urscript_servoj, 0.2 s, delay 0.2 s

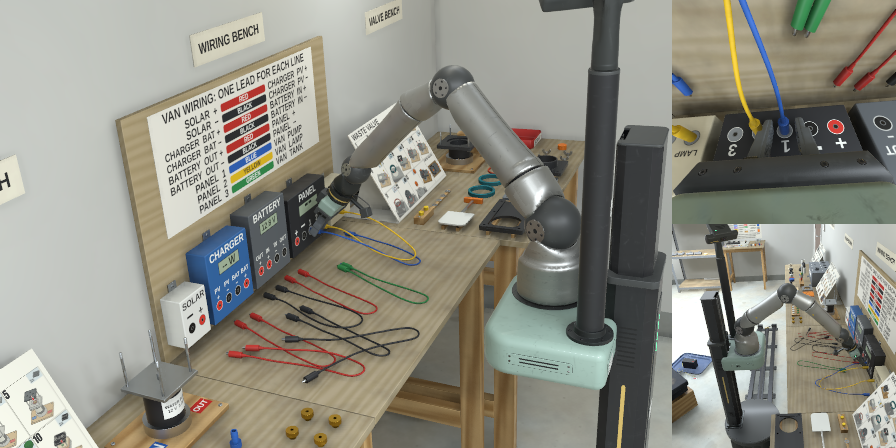R joints 29 44 16 94 5 10 -25, 702 -177 93, 58 -1 -82, 1 100 0, 30. Torso joints 488. Base. Camera -273 1567 951, 43 -81 -39, -90 -44 -8
servoj([0.5123, 0.7690, 0.2758, 1.6353, 0.0822, 0.1706, -0.4343])
rq_move(185)
set_torso([0.488])
set_base([0.000, 0.000, 0.0000])

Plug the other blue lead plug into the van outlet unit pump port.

servoj([0.5342, 0.7355, 0.2894, 1.6673, 0.0830, 0.1745, -0.4405])
set_base([0.000, 0.000, -0.0001])
